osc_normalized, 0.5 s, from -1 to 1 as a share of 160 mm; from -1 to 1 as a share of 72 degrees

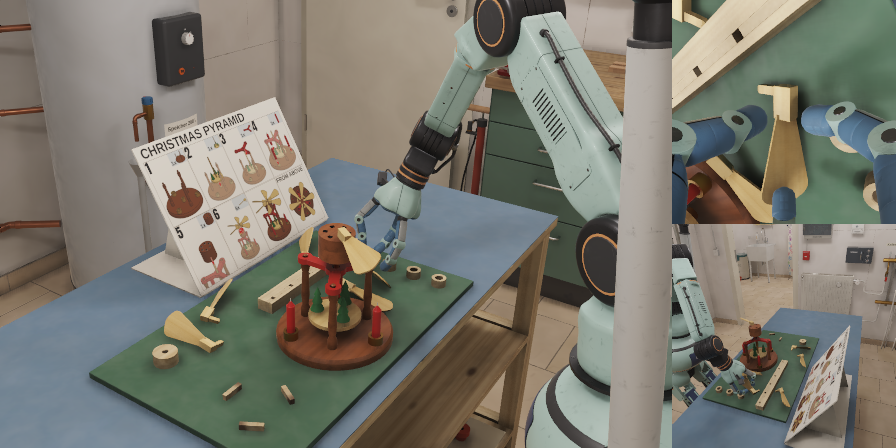R 485 -200 61, 30 31 -90, -84 -36 -40, 52, tips 0 -21 146, 18 11 147, -52 30 147. Base. Camera -161 903 738, 50 -75 -44, -83 -56 2

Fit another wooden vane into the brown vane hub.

[0.018, 0.144, -0.110, 0.000, 0.001, 0.021, 0.27, 0.000, 0.000, 0.000, 0.000, 0.000, 0.000, 0.000, 0.000, 0.000, 0.000, 0.000, 0.000]
